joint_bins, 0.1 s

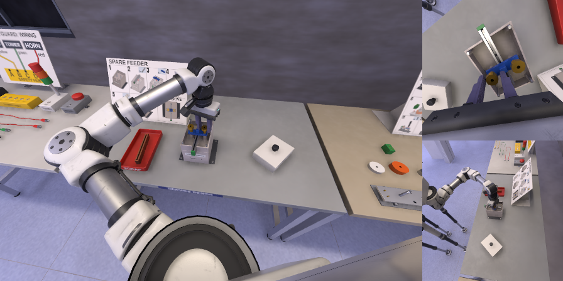R joints -45 93 77 111 83 100 150, 689 -87 148, 1 -1 -100, 61 79 0, 33. Torso joints 594. Base. Camera 246 -17 583, 64 -14 -75, -22 -98 0

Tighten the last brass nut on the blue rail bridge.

128 128 128 127 127 128 129 92 128 128 128 128
